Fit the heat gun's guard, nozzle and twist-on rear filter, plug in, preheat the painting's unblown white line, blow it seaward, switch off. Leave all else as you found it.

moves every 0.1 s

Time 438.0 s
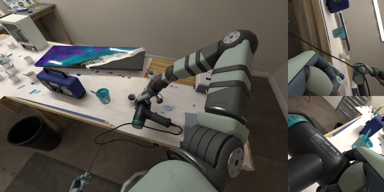C553 R501647342502597477401506515059t515505604i519582606m503571605r488567604e562548328 L443650260575458551532455416000t518463568i514460605m505463562r491466555e398613165 E462552

R498538502 L498503498
R497528501 L498503497500500500500
R497521500 L498503497
R497511500
L497503500
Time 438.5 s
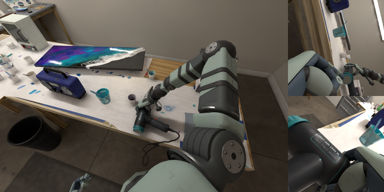C553 R502662342502597477401506516060t515505604i518582606m503571605r488567604e558556333 L444650258575459551532455417000t518463568i514460605m505463562r491466555e398612164 E462552

R497499501
hold
hold
hold
hold
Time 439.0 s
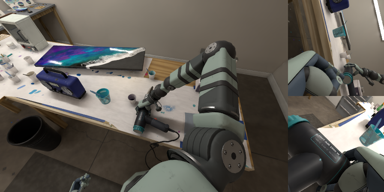C553 R502662342502597478401506516060t515505604i518582606m503571605r488567604e558556333 L443650258575459551532455417000t518463568i514460605m505463562r491466555e398612164 E462552

hold
R497499500499499499500
hold
hold
hold
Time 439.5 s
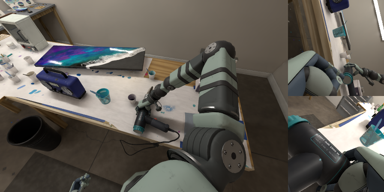C553 R502662342502597477401506515060t515505604i518582606m503571605r488567604e557557333 L443650258575459551532455417000t518463568i514460605m505463562r491466555e398612164 E462552

hold
hold
hold
hold
hold
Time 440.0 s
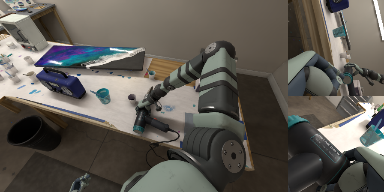C553 R502662342502597477401506515060t515505604i518582606m503571605r488567604e557557333 L443650258575459551532455417000t518463568i514460605m505463562r491466555e398612164 E462552

hold
hold
hold
hold
hold
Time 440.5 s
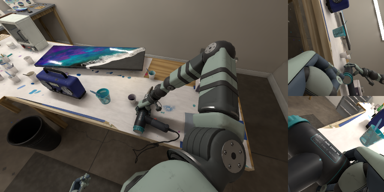C553 R502662342502597477401506515060t515505604i518582606m503571605r488567604e557557333 L443650258575459551532455417000t518463568i514460605m505463562r491466555e398612164 E462552

hold
hold
hold
hold
hold
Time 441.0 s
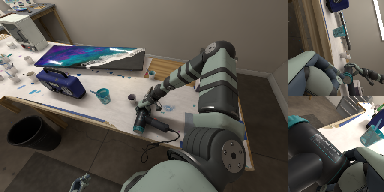C553 R502662342502597477401506515060t515505604i518582606m503571605r488567604e557557333 L443650258575459551532455417000t518463568i514460605m505463562r491466555e398612164 E462552

hold
hold
hold
hold
hold
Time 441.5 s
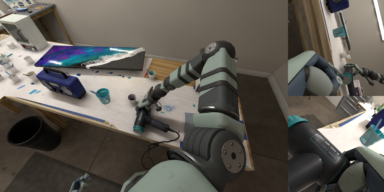C553 R502662342502597477401506515060t515505604i518582606m503571605r488567604e557557333 L443650258575459551532455417000t518463568i514460605m505463562r491466555e398612164 E462552

hold
hold
hold
hold
hold
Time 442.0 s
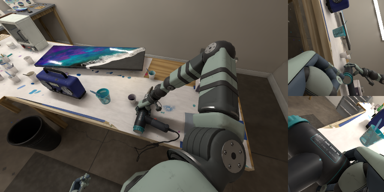C553 R502662342502597477401506515060t515505604i518582606m503571605r488567604e557557333 L443650258575459551532455417000t518463568i514460605m505463562r491466555e398612164 E462552

hold
hold
hold
hold
hold
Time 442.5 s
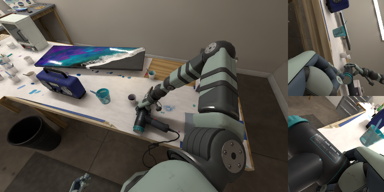C553 R502662342502597477401506515060t515505604i518582606m503571605r488567604e557557333 L443650258575459551532455417000t518463568i514460605m505463562r491466555e398612164 E462552

hold
hold
hold
hold
hold
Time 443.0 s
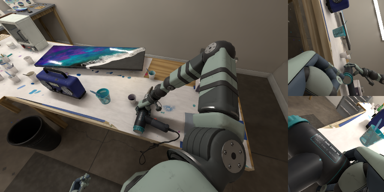C553 R502662342502597477401506515060t515505604i518582606m503571605r488567604e557557333 L443650258575459551532455417000t518463568i514460605m505463562r491466555e398612164 E462552

hold
hold
hold
hold
hold
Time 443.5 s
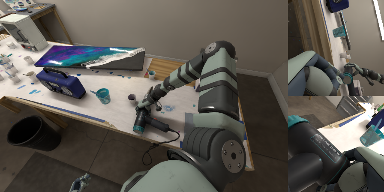C553 R502662342502597477401506515060t515505604i518582606m503571605r488567604e557557333 L443650258575459551532455417000t518463568i514460605m505463562r491466555e398612164 E462552

hold
hold
hold
hold
hold
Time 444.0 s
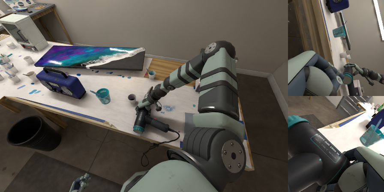C553 R502662342502597477401506515060t515505604i518582606m503571605r488567604e557557333 L443650258575459551532455417000t518463568i514460605m505463562r491466555e398612164 E462552

hold
hold
hold
hold
hold
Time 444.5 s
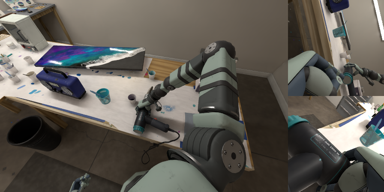C553 R502662342502597477401506515060t515505604i518582606m503571605r488567604e557557333 L443650258575459551532455417000t518463568i514460605m505463562r491466555e398612164 E462552

hold
hold
hold
hold
hold
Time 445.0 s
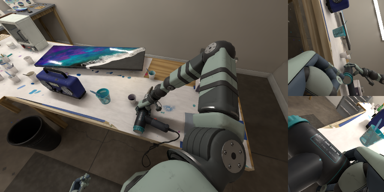C553 R502662342502597477401506515060t515505604i518582606m503571605r488567604e557557333 L443650258575459551532455417000t518463568i514460605m505463562r491466555e398612164 E462552

hold
hold
hold
hold
hold
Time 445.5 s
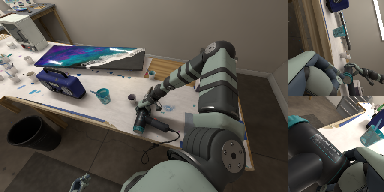C553 R502662342502597477401506515060t515505604i518582606m503571605r488567604e557557333 L443650258575459551532455417000t518463568i514460605m505463562r491466555e398612164 E462552

hold
hold
hold
hold
hold
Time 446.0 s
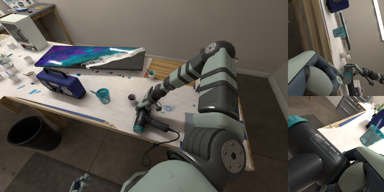C553 R502662342502597477401506515060t515505604i518582606m503571605r488567604e557557333 L443650258575459551532455417000t518463568i514460605m505463562r491466555e398612164 E462552

hold
hold
hold
hold
hold
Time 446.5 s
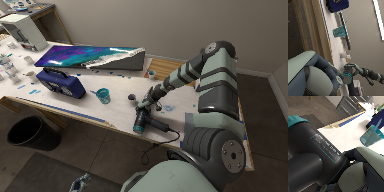C553 R502662342502597477401506515060t515505604i518582606m503571605r488567604e557557333 L443650258575459551532455417000t518463568i514460605m505463562r491466555e398612164 E462552

hold
hold
hold
hold
hold
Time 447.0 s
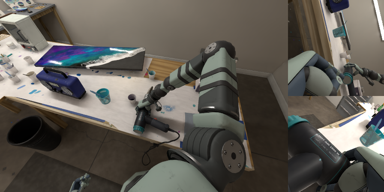C553 R502662342502597477401506515060t515505604i518582606m503571605r488567604e557557333 L443650258575459551532455417000t518463568i514460605m505463562r491466555e398612164 E462552

hold
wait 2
R498500501
R498502501
R497503500
R497504500
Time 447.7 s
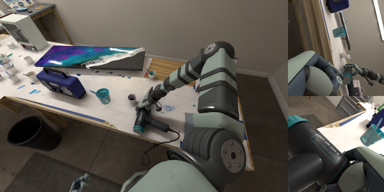C553 R502663342502597477401506515060t515505604i518582606m503571605r488567604e557557333 L443650258575459551532455417000t518463568i514460605m505463562r491466555e398612164 E462552

R497505500
R497505501
R497504501
R497504500
R497504500
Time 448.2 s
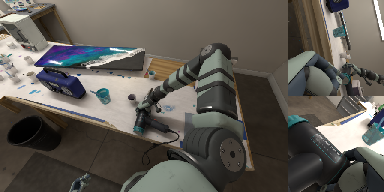C553 R501666342502597477401506515060t515505604i518582606m503571605r488567604e556559334 L443650258575459551532455417000t518463568i514460605m505463562r491466555e398612164 E462552

R498505500
R497504500
R498505500499500498500
R498499499499500499500 L498502499500500500500
R498499500
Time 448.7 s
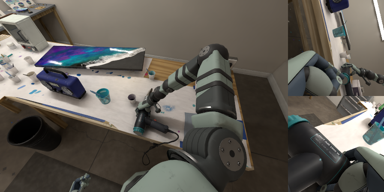C553 R502667342503597477401506515060t515505604i518582606m503571605r488567604e555560335 L443650258576459551532455416000t518463568i514460605m505463562r491466555e398612165 E462552

hold
hold
hold
hold
R497501501500500499500t502538491i499483502m501491498r501495499
Rt500512500i500495501m500497500r500499500 L497503501
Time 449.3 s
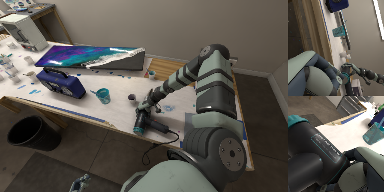C553 R501667342502597477401506515060t516504604i518583606m503571605r488567604e555560334 L444650258576459551532455416000t518463568i514460605m505463562r491466555e398611164 E462552

Rt500499500i500501500m500501500r500501500
hold
Rt500501500i500501500m500501500r500501500
Rt500501500m500501500r500502500
Rt500499500m500504500r500504500
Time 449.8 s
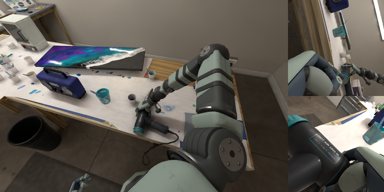C553 R501667342502597477401506515065t516501604i519585606m503573605r488569604e555560334 L443650258576459551532455416000t518463568i514460605m505463562r491466555e398612164 E462552

Rt499495499i499502499m500508500r500508499
Rt498490499i499504499m500511500r501513499
Rt497488498m500512500r501517498
Rt498492499i500503499m501510500
Rt499497500r501509499
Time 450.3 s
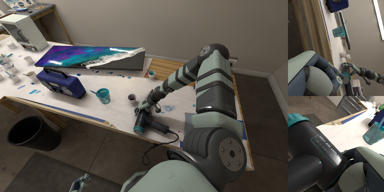C553 R501666342503597477401506515081t513488602i518588604m503588605r489587602e555560334 L443650258576459551532455416000t518463568i514460605m505463562r491466555e398612165 E462552

hold
Rm500501500r500502500
hold
Rt500501500
hold
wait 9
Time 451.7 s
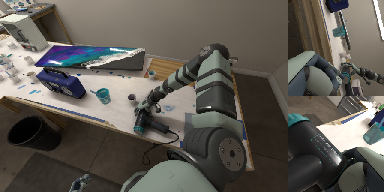C553 R501667342503597477401506515081t513490603i518589604m504590605r489590602e555560334 L443650258576459551532455416000t518463568i514460605m505463562r491466555e398611165 E462552

R497480505
R497457509
R496445509
R496446505
R493449498499497500500
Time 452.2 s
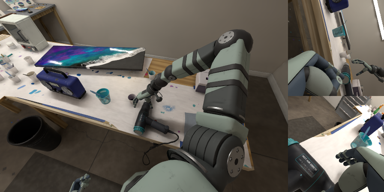C553 R501646345502597477401506515081t513489603i518589604m504590605r489590602e561546329 L443650258576459551532456416000t518463568i514460605m505463562r491466555e398612165 E462552

R488452490500493499500
R481461477500488499500e513482484
R475471466500484499500
R473480461500482499500
R472484460500481500500
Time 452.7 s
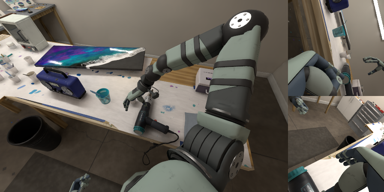C553 R492626329508597478401506489081t513489603i518589604m503590605r489590602e557533323 L443650258576459551532455416000t518463568i514460605m505463562r491466555e398611165 E462552

R473486459500481500500
R473486459500481499500
R473486458500481499500
R475487462500483500500
R483492477500489500500
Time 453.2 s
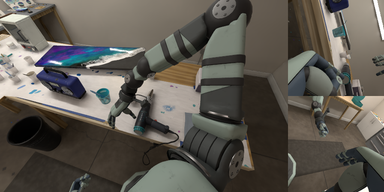C553 R480618307515597482410506457081t513489603i518589604m503590605r489590602e542526321 L444650258576459551532455416000t518463568i514460605m505463562r491466555e398611165 E462552

hold
R498501502
hold
hold
hold
